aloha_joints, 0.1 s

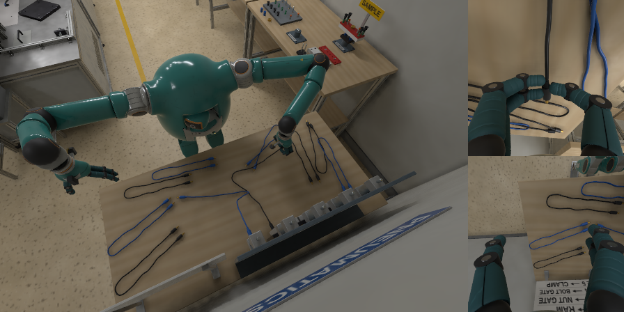R joints -12 99 58 108 110 -114 -64, 315 -464 255, 0 0 -100, 0 100 0, 126, tips 0 -75 146, 12 74 147, -12 74 147. L joints 95 92 -88 130 87 -80 69, 359 336 38, -4 16 -99, -99 -17 1, 6, tips 0 13 129, 12 -9 130, -12 -10 131. Torso joints 446. Base. Camera 752 -124 974, -42 20 -88, 40 92 2
[1.658, 1.606, -1.535, 2.270, 1.524, -1.394, 1.207, 0.04, 0.000, 0.013, 0.129, 0.012, -0.009, 0.130, -0.012, -0.010, 0.131, -0.205, 1.732, 1.016, 1.890, 1.916, -1.992, -1.113, 1.00, 0.000, -0.075, 0.146, 0.012, 0.074, 0.147, -0.012, 0.074, 0.147, 0.446, 0.000, 0.000, 0.000]

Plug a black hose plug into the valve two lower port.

[1.611, 1.616, -1.553, 2.287, 1.492, -1.359, 1.332, 0.00, 0.000, -0.001, 0.120, 0.012, 0.002, 0.123, -0.012, 0.003, 0.124, -0.205, 1.733, 1.015, 1.889, 1.915, -1.991, -1.113, 1.00, 0.000, -0.075, 0.146, 0.012, 0.074, 0.147, -0.012, 0.074, 0.147, 0.446, 0.000, 0.000, 0.000]
